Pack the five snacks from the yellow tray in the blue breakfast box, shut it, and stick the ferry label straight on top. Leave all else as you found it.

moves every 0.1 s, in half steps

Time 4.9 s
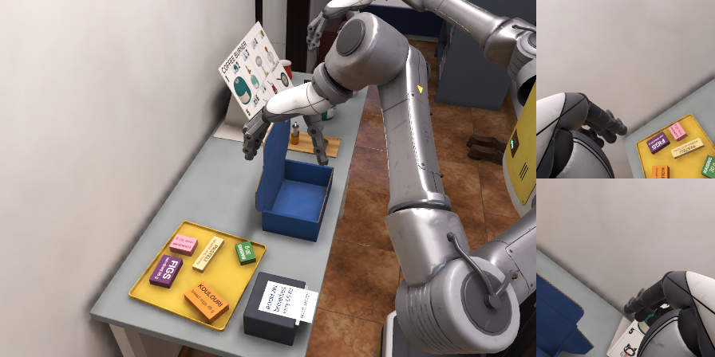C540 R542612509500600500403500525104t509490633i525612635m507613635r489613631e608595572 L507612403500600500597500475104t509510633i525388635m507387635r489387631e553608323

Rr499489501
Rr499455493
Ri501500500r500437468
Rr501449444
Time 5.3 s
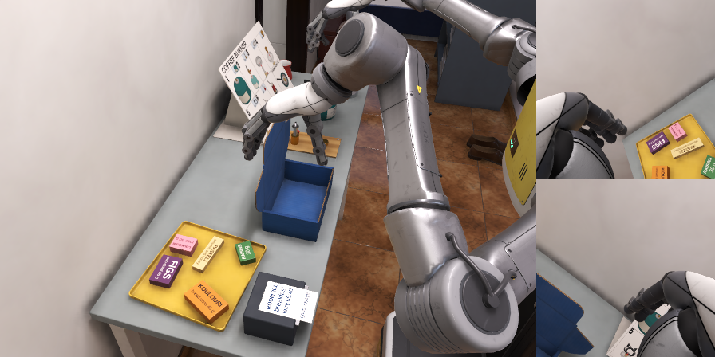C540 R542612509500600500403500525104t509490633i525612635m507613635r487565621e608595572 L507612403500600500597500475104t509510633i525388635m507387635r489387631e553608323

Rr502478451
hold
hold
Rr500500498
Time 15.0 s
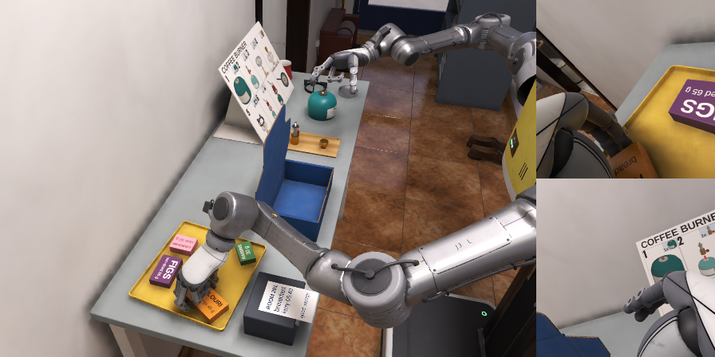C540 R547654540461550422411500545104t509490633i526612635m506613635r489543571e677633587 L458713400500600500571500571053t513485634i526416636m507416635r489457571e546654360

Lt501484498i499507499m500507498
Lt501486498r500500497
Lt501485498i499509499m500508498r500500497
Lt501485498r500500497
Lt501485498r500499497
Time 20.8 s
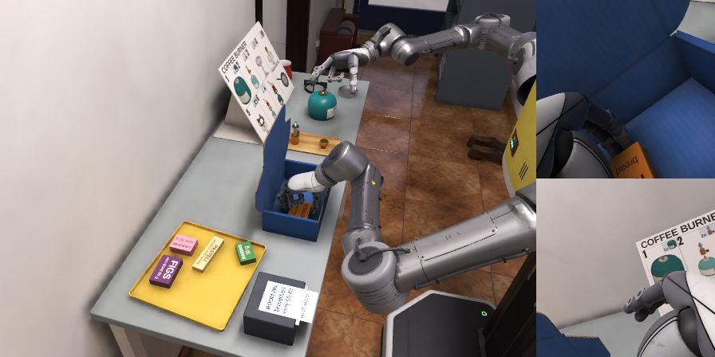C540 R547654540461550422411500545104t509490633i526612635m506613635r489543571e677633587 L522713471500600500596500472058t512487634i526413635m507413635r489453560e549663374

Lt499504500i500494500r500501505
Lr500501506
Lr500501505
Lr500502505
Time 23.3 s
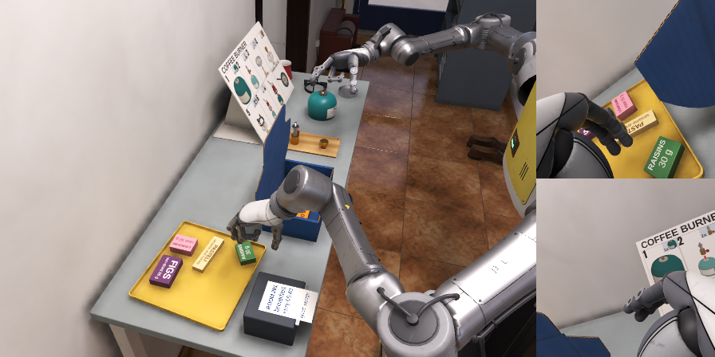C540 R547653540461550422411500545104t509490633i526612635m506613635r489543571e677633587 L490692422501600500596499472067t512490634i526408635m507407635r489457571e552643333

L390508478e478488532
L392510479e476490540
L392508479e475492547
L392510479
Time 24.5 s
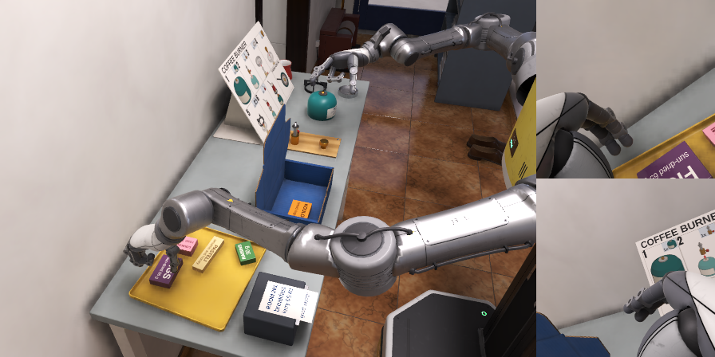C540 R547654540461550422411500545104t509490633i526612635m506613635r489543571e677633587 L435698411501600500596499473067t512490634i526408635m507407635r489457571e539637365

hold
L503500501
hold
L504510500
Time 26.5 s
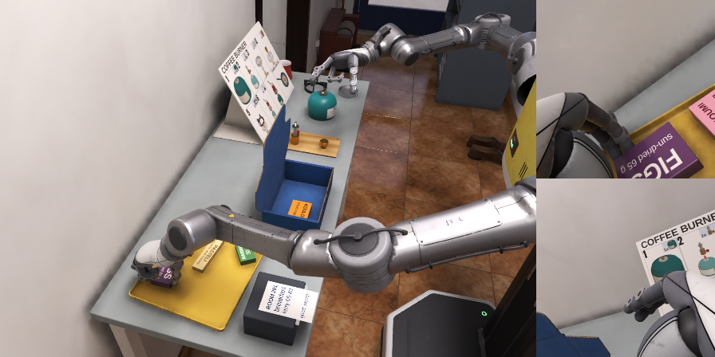C540 R547654540461550422411500545104t509490633i526612635m506613635r489543571e677633587 L435712411500600500596500473049t513481634i525416635m507416635r490457570e540644371

Lt501486498i500506499m499506498r500500497
Lt501486497i499508499m499508498r500500497
Lt501486497r500500497
Lt501486498r500500497
Lt501486498r500500497
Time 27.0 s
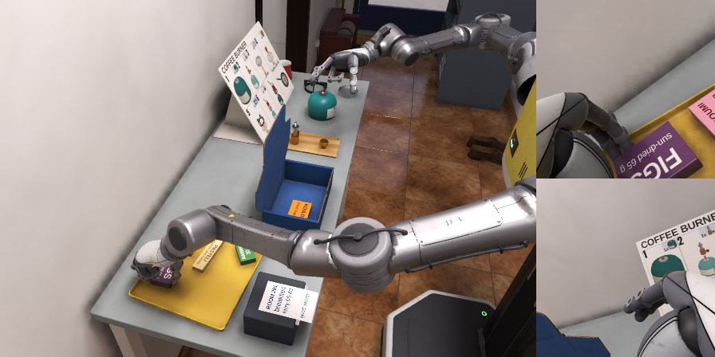C540 R547654540461550422411500545104t509490633i526612635m506613635r489543571e677633587 L435712411500600500596500473048t514480634i525417635m507417635r490457566e540644371

Lt501486498r500499497
Lt501486498m500507499r500499497
Lt501486498
Lt500486498r499499498
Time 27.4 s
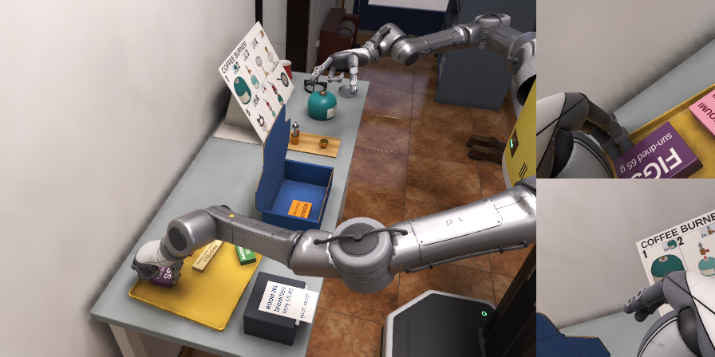C540 R547654540461550422411500545104t509490633i526612635m506613635r489543571e677633587 L435712411500600500596500473048t513481634i525417635m507417635r489455561e540644371

Lt500486497
Lt500486497r500498499
Lt500486497
Lt500486498
L505482497t500486498
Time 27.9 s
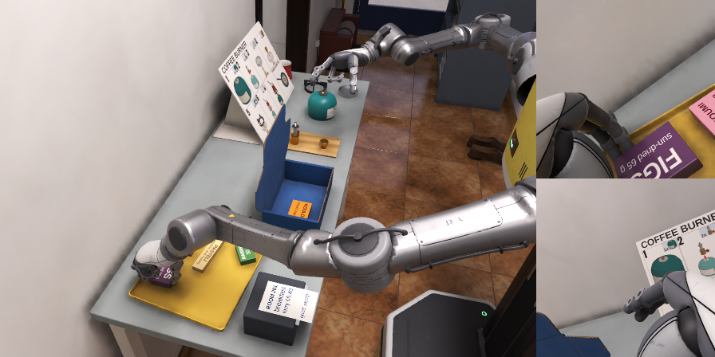C540 R547654540461550422411500545104t509490633i526612635m506613635r489543571e677633587 L435711411500600500596500473048t514481634i525417635m507417635r489453560e540644371

L505456497t500486498e493476483
L518438500t500485498
L544434507t500485498
L571446511502500499500t500486498
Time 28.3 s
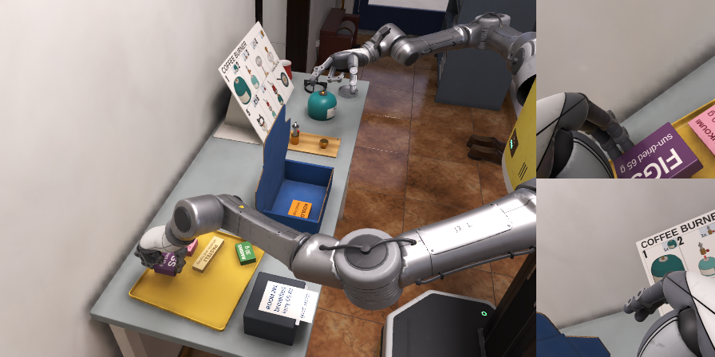C540 R547654540461550422411500545104t509490633i526612635m506613635r489543571e677633587 L441699412499600499596501473048t513480634i525417635m507417635r489453560e540640361

L593464515t500486497
L606480517t500486497
L609484520t500486497e524504438
L609484520t500486498e522500448
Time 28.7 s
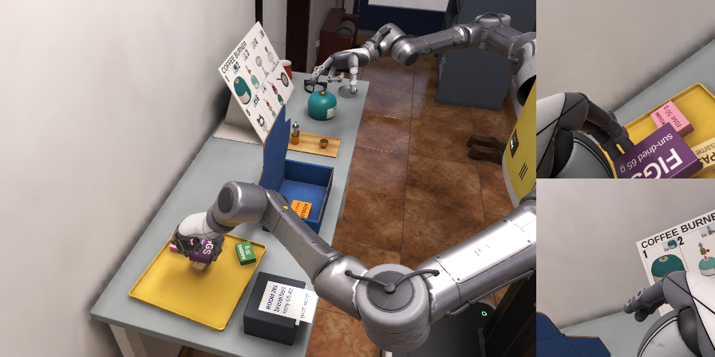C540 R547654540461550422411500545104t509490633i526612635m506613635r489543571e677633587 L463695417499600500596501473048t514480634i525417635m507417635r489453560e546640343

L611484519t500486498e521504458
L609484520t500486498e518504466
L609486520501502497500t500485498e517504471
L609484520t500485498e513502477
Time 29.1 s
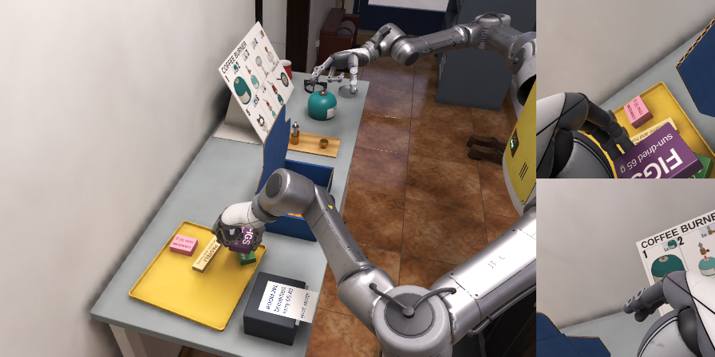C540 R547653540461550422411500545104t509490633i526612635m506613635r489543571e677633587 L486691421499600500596501473048t513481634i525417635m507417635r489453560e551641334

L609486523t500486497
L604486532t500486497
L597488549t499486497
L582492570t499486498
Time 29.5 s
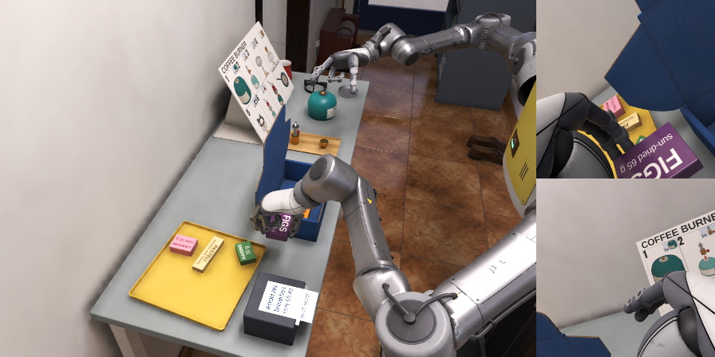C540 R547653540461550422411500545104t509490633i526612635m506613635r489543571e677633587 L507689429499600501596501473048t514481634i525417635m507417635r489453560e552644333

L563496587t499486498
L546498598t499486498e466520592
L537502598t499485498e469516597
L529500586t499485497e478514588
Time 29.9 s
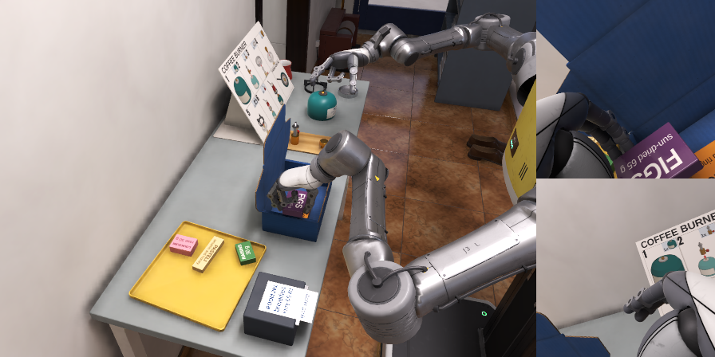C540 R547654540461550422411500545104t509490633i526612635m506613635r489543571e677633587 L516689450500600500596500472048t513481634i525417635m507417635r489453560e546649351

L524498569t499485497e486512573
L517498545t499486497e492506549
Lt499486498
Lt499486498
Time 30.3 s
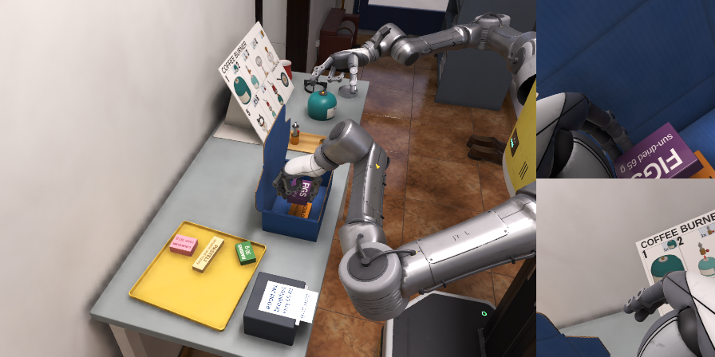C540 R547654540461550422411500545104t509490633i526612635m506613635r489543571e677633587 L518689458500600500596500472048t513481634i525417635m507417635r489453560e544650362

Lt499486498
Lt499485497
L502498499t499485497
Lt499485497
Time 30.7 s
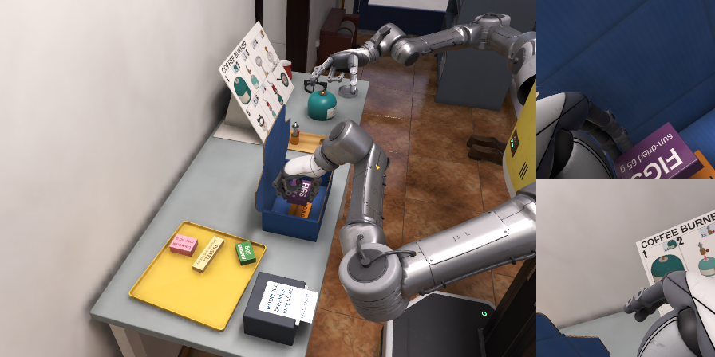C540 R547654540461550422411500545104t509490633i526612635m506613635r489543571e677633587 L518689458500600500596500472047t514480634i525417635m507417635r489453560e544650362

L500498500t499486498
Lt499486498
Lt499486498
Lt499485497
Lt499485497
L501502497t499485497
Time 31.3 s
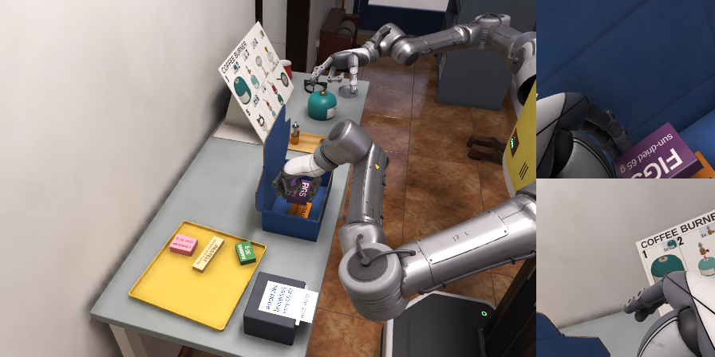C540 R547654540461550422411500545104t509490633i526612635m506613635r489543571e677633587 L518689459500600500596500472047t514480634i525417635m507417635r489453560e544650362

L501518497t498486498m500507498
L501536497t498486498
L503550496t498486497
L501552497t498485498
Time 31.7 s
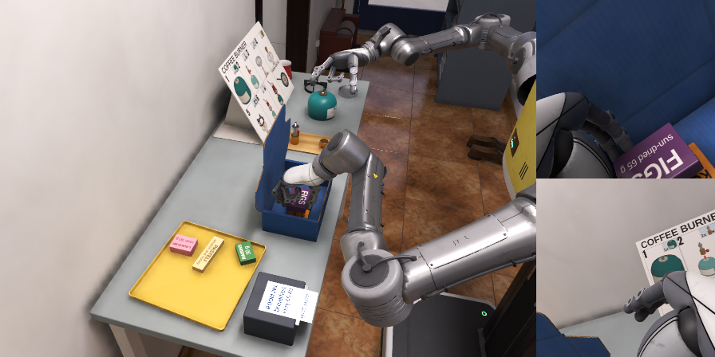C540 R547654540461550422411500545104t509490633i526612635m506613635r489543571e677633587 L518698458500600500596500472048t513481634i525417635m507417635r489453560e546654362

L502546499t498485498
L502532499t498485498
L503526496t498485497
L501520497t499489498i500505499m500505499
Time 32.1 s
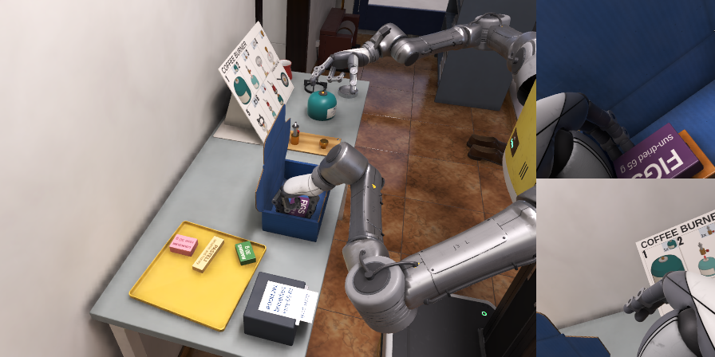C540 R547654540461550422411500545104t509490633i526612635m506613635r489543571e677633587 L518705458500600500596500472048t513481634i525417635m507417635r489453560e548659362

L501510497t499496500i500502500m500502500
L501502497t500501500i500499500m500499500
hold
Li500499500m500499500
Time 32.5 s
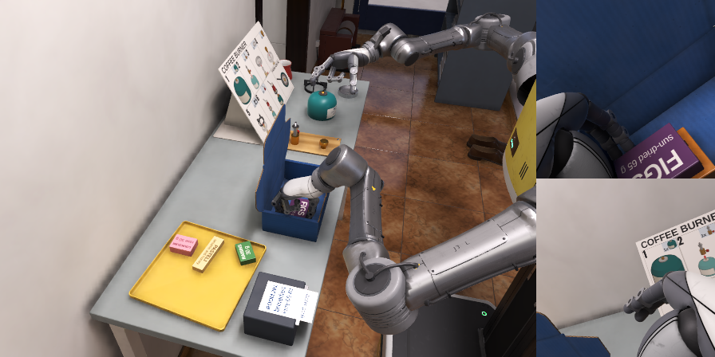C540 R547654540461550422411500545104t509490633i526612635m506613635r489543571e677633587 L518706458500600500596500472051t513483634i525416635m507416635r489453560e549660362

Lt500501500i500499500m500499500
Lt500503500i500497500m500497500
Lt499507500i500494500m500494500r500501503
Lr500501506
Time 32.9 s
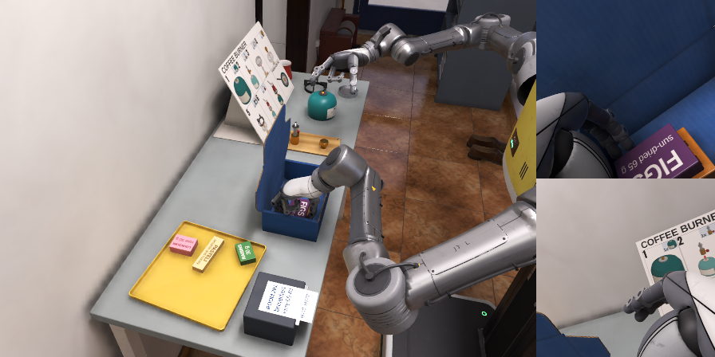C540 R547654540461550422411500545104t509490633i526612635m506613635r489543571e677633587 L518706458500600500596500472060t512487634i525411635m507411635r489454562e549660362

Lt499503500r500501506
Lr500501506
Lr500502505
hold
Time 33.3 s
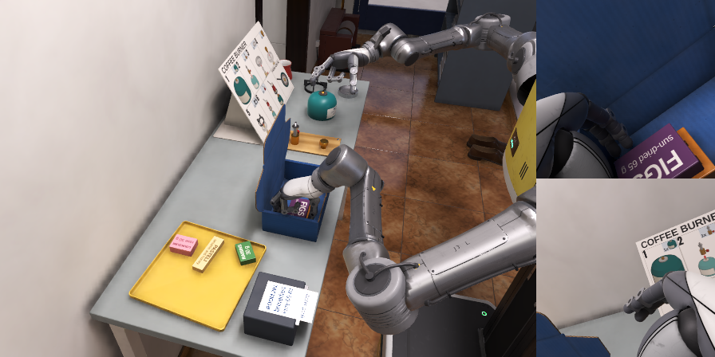C540 R547654540461550422411500545104t509490633i526612635m506613635r489543571e677633587 L518706458500600500596500472064t512489634i525410635m507410635r489456570e549660362

hold
Lr500500501
hold
L503498496
hold
L501498497
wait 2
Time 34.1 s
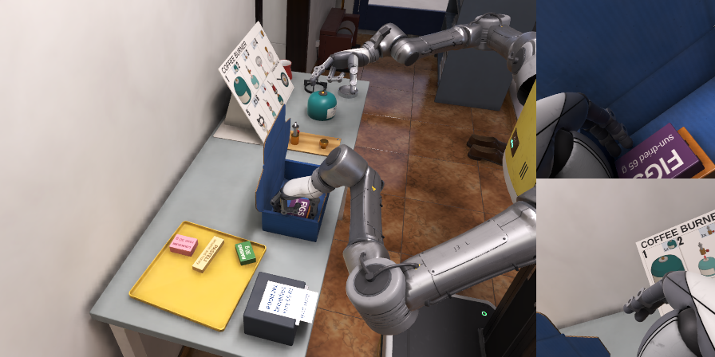C540 R547654540461550422411500545104t509490633i526612635m506613635r489543571e677633587 L518706458500600500596500472064t512489634i525410635m507410635r489456571e549660361

L501472497e489480501
L503444496e482466500
L501424493
L500424482t500502500i500498500m500498500
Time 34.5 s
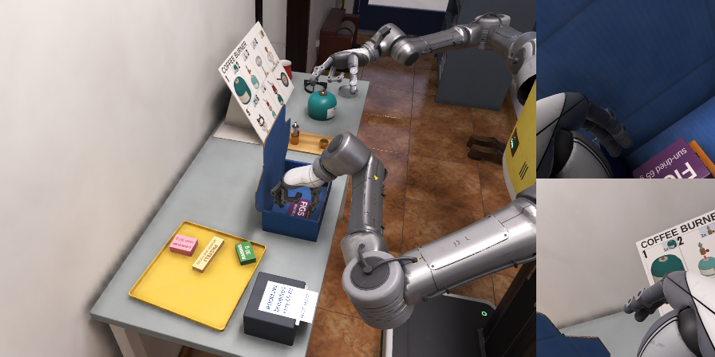C540 R547654540461550422411500545104t509490633i526612635m506613635r489543571e677633587 L518694457500600501596501472064t512489634i525409635m507410635r489456571e546654361

L496444448t499505500i500494500m500494500
L493472413t499505500
L491492392e524476398
L484502391
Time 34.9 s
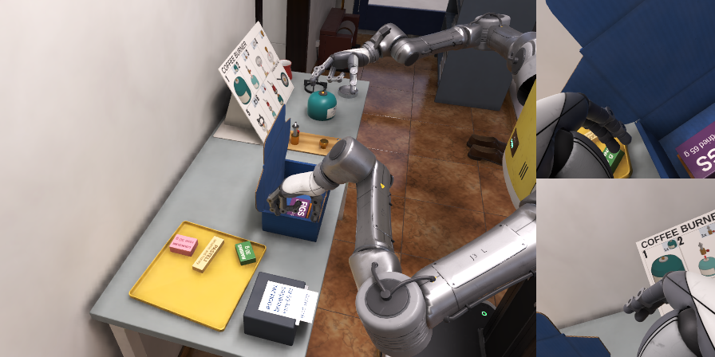C540 R547653540461550422411500545104t509490633i526612635m506613635r489543571e677633587 L516689439500600501596501472074t511494634i525404635m507404635r489456571e548649346

L460508406
L435510428499502498500
L411510463
L397512497e482488523
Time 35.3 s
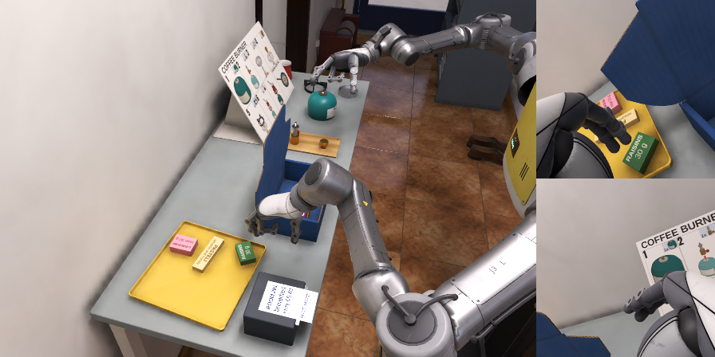C540 R548653540461550422411500545104t509490633i526612635m506613635r489543571e677633587 L501692427501600500596499471075t511494634i525404635m507404635r489456571e552644333

L392510518e472490546
L393510524
L393508524
L395510523502502504500
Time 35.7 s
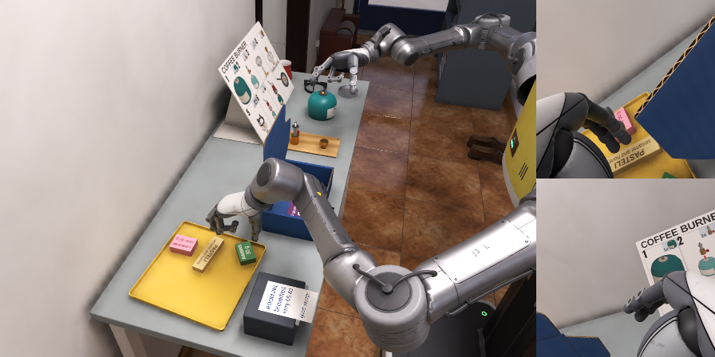C540 R547654540461550422411500545104t509490633i526612635m506613635r489543571e677633587 L477694432502600500596498471075t511494634i525404635m507404635r489456571e546643344

L393510524
L394510526e473492586
L400508525500500504500e474488593
L407508521
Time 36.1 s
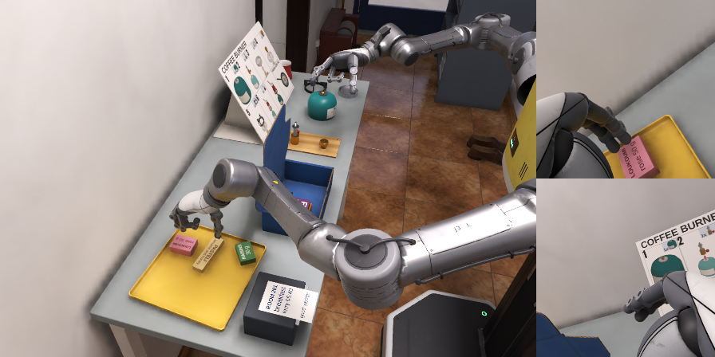C540 R547654540461550422411500545104t509490633i526612635m506613635r489543571e677633587 L455697437502600500595498470075t511494634i525404635m507404635r489456571e541641361

L423506517
L442504514
L470502507
L492498502
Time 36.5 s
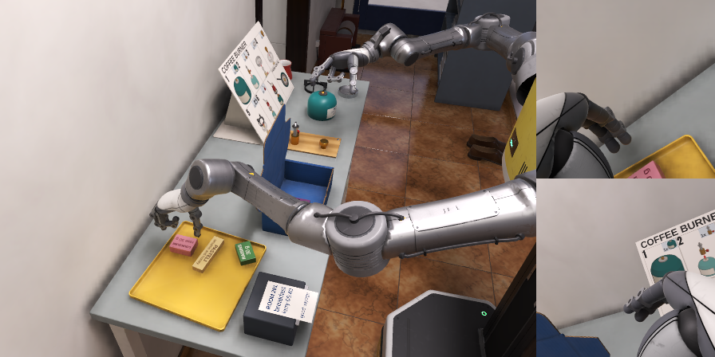C540 R547654540461550422411500545104t509490633i526612635m506613635r489543571e677633587 L444698439501600500595499470075t511494634i525404635m507404635r489456571e539639376

hold
hold
hold
L503500501
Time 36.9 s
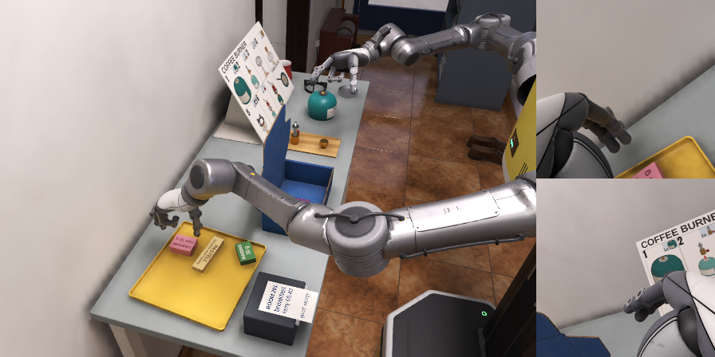C540 R547654540461550422411500545104t509490633i526612635m506613635r489543571e677633587 L444698439500600500595500470075t511494634i525404635m507404635r489456571e539639376

L502510499
L503530496
L503544496
L504546498
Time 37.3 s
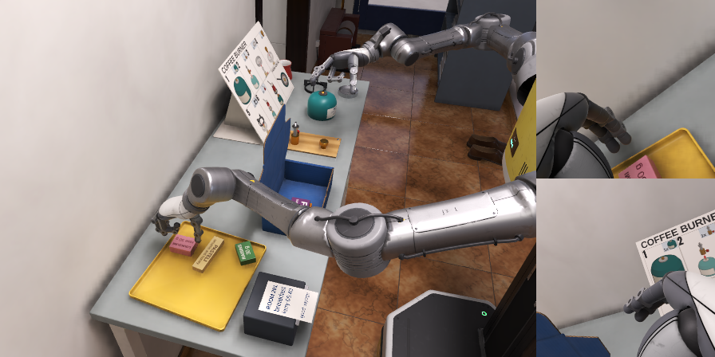C540 R547654540461550422411500545104t509490633i526612635m506613635r489543571e677633587 L444705439500600500595500470075t511494634i525404635m507404635r489456571e539642378

L504538498t500498500i500504500m500504500
L503532496t501496500i500505500
L504522498m500504500
L503510496500500500500t500499500i500501500m500501500
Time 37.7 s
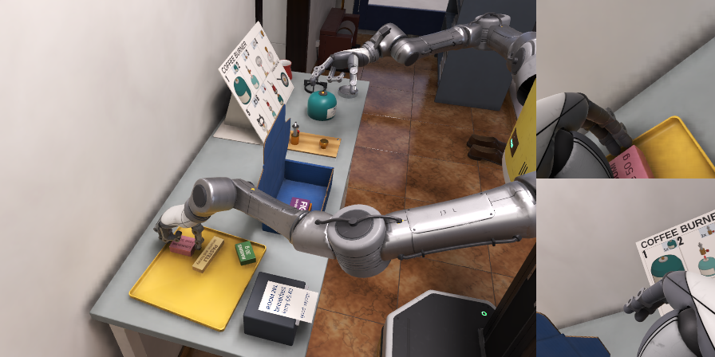C540 R547654540461550422411500545104t509490633i526612635m506613635r489543571e677633587 L444711439500600500595500470067t512491634i525408635m507408635r489456571e541646381

Lt500495500i500504500m500504500r500500499
Lt500489499i500506500m500506499r500500497
Lt500489499i500507500m500506499r500500497
Lt500488499i500509500m500507499r500500497
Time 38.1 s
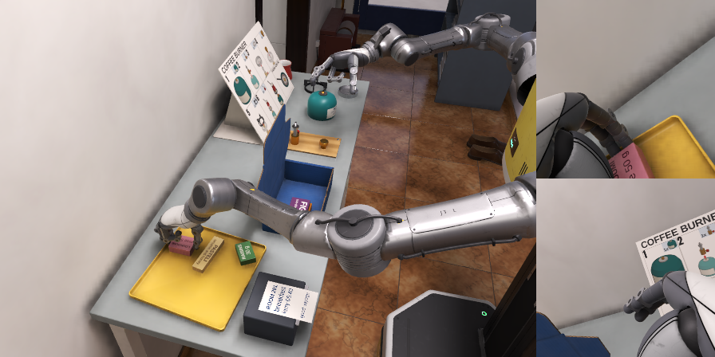C540 R547654540461550422411500545104t509490633i526612635m506613635r489543571e677633587 L444712439500600500595500470057t513485634i526412635m507412635r489456568e541646381

L504498498t500488499m500507500r500500497
Lt500487498i499509499m499508499r500500497
Lt501486498m499508499r500500497
Lt501486498r500499497
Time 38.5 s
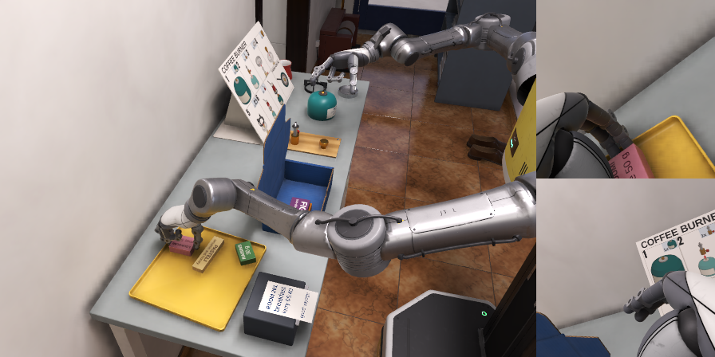C540 R547654540461550422411500545104t509490633i526612635m506613635r489543571e677633587 L444711439500600500595500470055t513485634i525414635m507414635r489456565e541646381

Lt501485498m500507499r500499497
Lt501485498r500499497
Lt501485498
Lt500485499r500499498
Lt500485499r499498499
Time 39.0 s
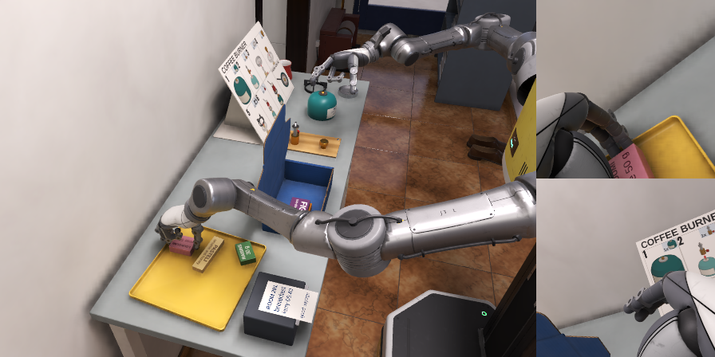C540 R547654540461550422411500545104t509490633i526612635m506613635r489543571e677633587 L444711439500600500595500470055t513485634i525414635m507414635r489454561e541646381

L505498497t500485498
Lt500485498
Lt500485498
Lt500486498
Lt500486498
L503494496t500485498
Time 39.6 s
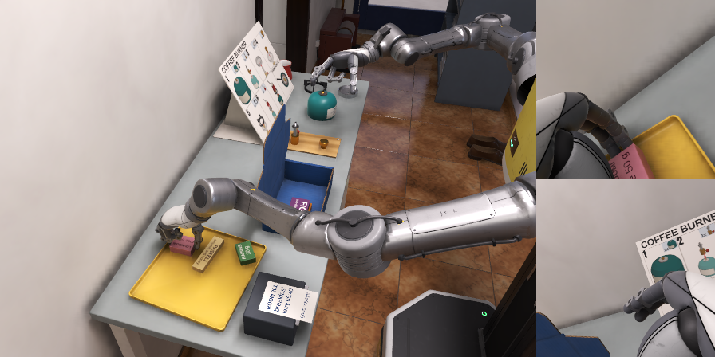C540 R547654540461550422411500545104t509490633i526612635m506613635r489543571e677633587 L444711439500600500595500470056t513485634i525414635m507414635r488453560e541646381

L503472496t500485498
L507446496t500485499e490472480
L528432492t500485499
L556436487t500485499
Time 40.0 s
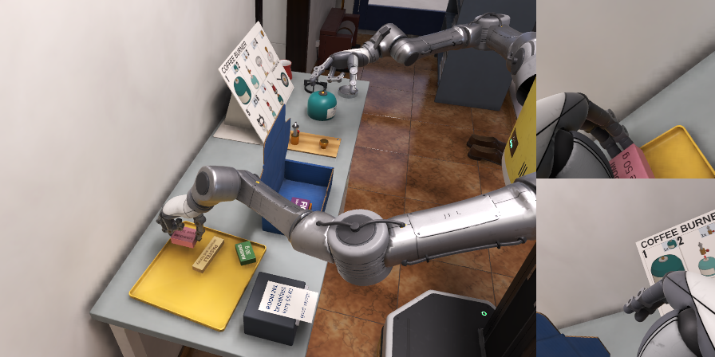C540 R547654540461550422411500545104t509490633i526612635m506613635r489543571e677633587 L448701439499600500595500470056t513485634i525414635m507414635r488453560e539642374

L582452480t500485498
L600472475t500485498
L606480474t500485498e520504417
L607482476501498497500t500485498e522500425
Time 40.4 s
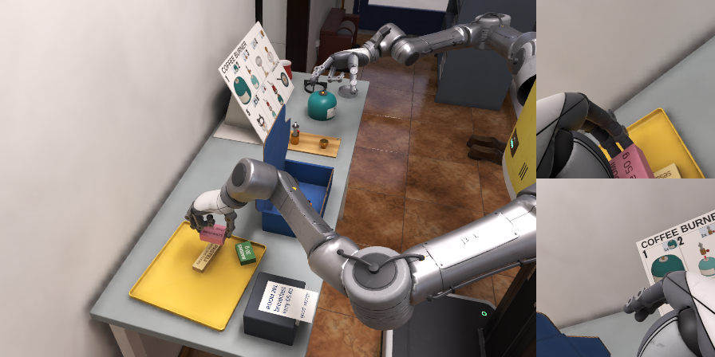C540 R547653540461550422411500545104t509490633i526612635m506613635r489543571e677633587 L468694434499600500596501470055t513485634i525414635m507414635r488453560e543642354

L607482476t500485498e522500434
L609482475t500485498e523500441
L609482475t500485498e523500445
L608482478t500485498e523500452
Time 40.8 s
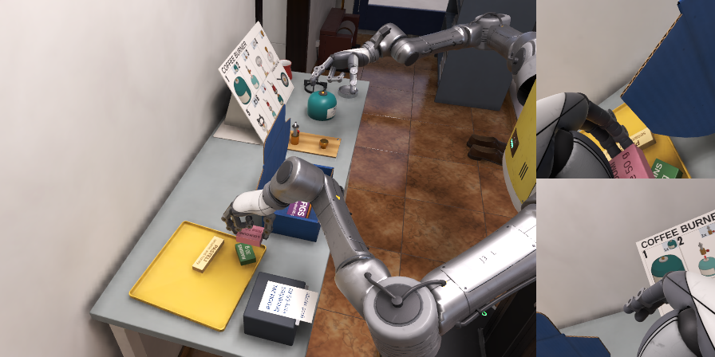C540 R547654540461550422411500545104t509490633i526612635m506613635r489543571e677633587 L491691429499600501596501471055t513485634i525414635m507414635r488453560e549643339

L608484496t500485498e514504475
L602486519t500485498e503508501
L583490552t500485498e486516539
L564494580498498496500t500485498e473522575
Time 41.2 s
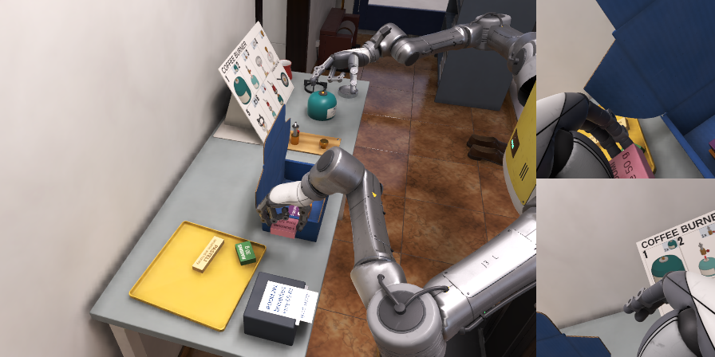C540 R548653540461550422411500545104t509490633i526612635m506613635r489543571e677633587 L511689436499600501596501472055t513485634i525414635m507414635r488453560e550645338

L549498599t500485498e469524597
L538498604t500485498e471520605
L534498604t500485498e477518607
L533498602t500485498e482514609
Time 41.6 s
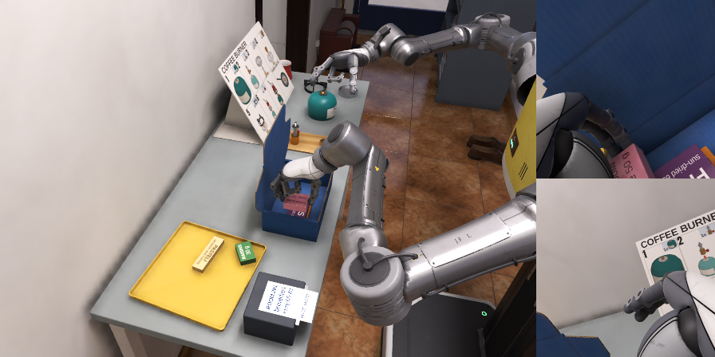C540 R547654540461550422411500545104t509490633i526612635m506613635r489543571e677633587 L518688458500600500596500472055t513485634i525414635m507414635r488453560e544649359

L533498602t500485498e488510608
L533498602t500485498e494508607
L534500600t499485498e500504604
L532500592t499485498
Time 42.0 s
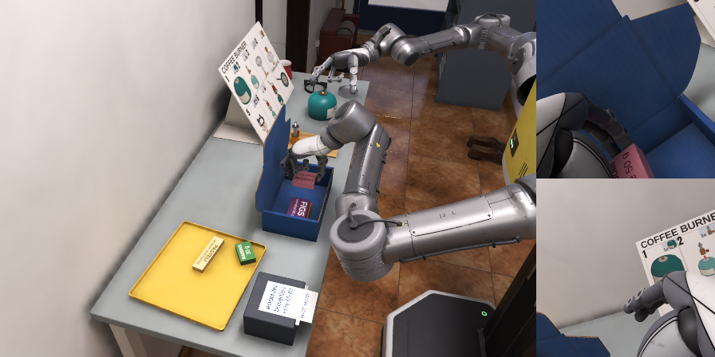C540 R547654540461550422411500545104t509490633i526612635m506613635r489543571e677633587 L525689481501600499596499472055t513485634i525414635m507414635r488453560e543651382

L525498575t499485498
L518498556t499485498
L511496530t499485498
Lt499485498
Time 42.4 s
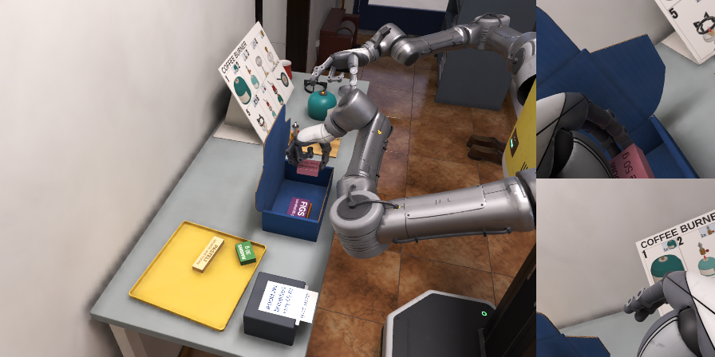C540 R547654540461550422411500545104t509490633i526612635m506613635r489543571e677634587 L528689491500600499596499472055t513485634i525414635m507414635r488453560e544651395

Lt499485498
Lt499485498
Lt499485498
Lt499485498
Lt499485498
L499498498t499485498
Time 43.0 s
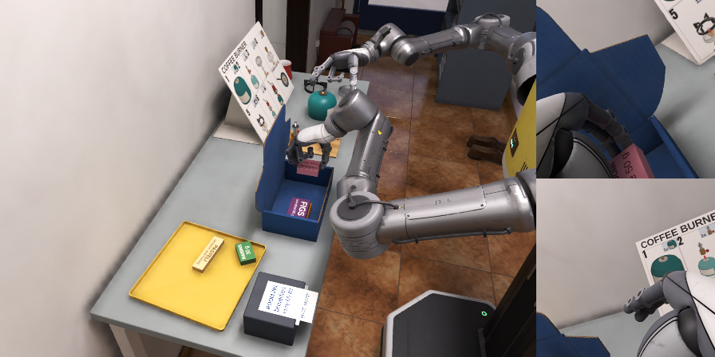C540 R547654540461550422411500545104t509490633i526612635m506613635r489543571e677633587 L528689491500600500596500472055t513485634i525414635m507414635r488453560e544651395

Lt499485498
Lt499485498
Lt499485498
Lt499485498
L503512496t499485498
L501536497t499485498
